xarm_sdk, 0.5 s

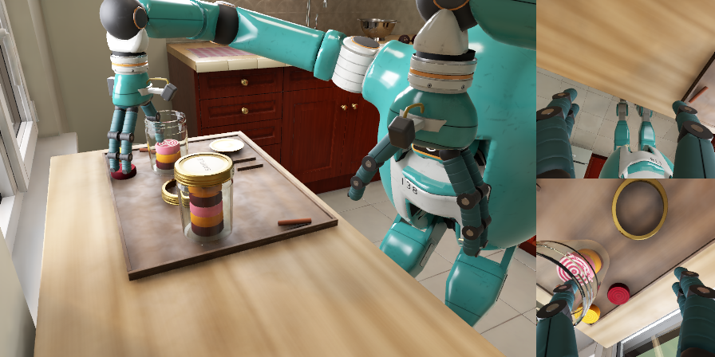R 539 -410 80, 0 -1 -100, 85 53 -1, 126, tips 0 -75 145, 12 74 147, -12 74 146. L 462 92 130, 0 0 -100, 0 -100 0, 126, tips 0 75 145, 12 -74 147, -12 -74 147. Base. Camera 857 243 363, -64 -63 -45, -71 71 2
right.set_servo_cartesian([539.3, -409.7, 80.2, -179.6, 0.5, 122.3])
right.set_gripper_position(850)
right.move_thumb(0.0, -75.2, 145.1)
right.move_index(11.5, 74.0, 146.6)
right.move_middle(-11.5, 74.1, 146.3)
left.set_servo_cartesian([462.4, 91.5, 129.6, 180.0, 0.0, 0.0])
left.set_gripper_position(850)
left.move_thumb(0.0, 75.1, 145.4)
left.move_index(11.5, -74.0, 146.6)
left.move_middle(-11.5, -74.0, 146.6)
base.move(0.0, 0.0, 0.0)

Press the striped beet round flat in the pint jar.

right.set_servo_cartesian([537.9, -407.5, 81.4, -179.8, 0.4, 122.2])
right.move_thumb(0.0, -74.8, 145.3)
right.move_index(11.5, 73.9, 146.7)
right.move_middle(-11.5, 74.0, 146.4)
left.set_servo_cartesian([462.4, 91.4, 129.6, 180.0, 0.0, 0.0])
base.move(0.0, 0.1, 0.0)
